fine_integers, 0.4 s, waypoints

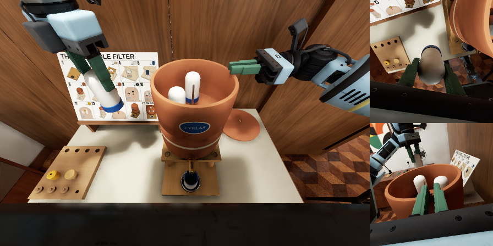R 510 -136 387, -2 100 -5, 100 2 0, 12. L 424 194 399, 1 0 -100, -47 -88 0, 47. Base. Head 0 51. Camera 176 0 556, 63 0 -78, 0 -100 0
51049,-13553,38747,-12279,-12613,-11691,1150,42426,19382,39879,-30466,7590,-76,4719,0,0,0,15,8877

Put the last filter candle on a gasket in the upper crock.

51139,-13587,38363,-12443,-12783,-11491,1150,43561,12115,46353,-31313,3087,-84,3516,-94,-16,1,17,8876
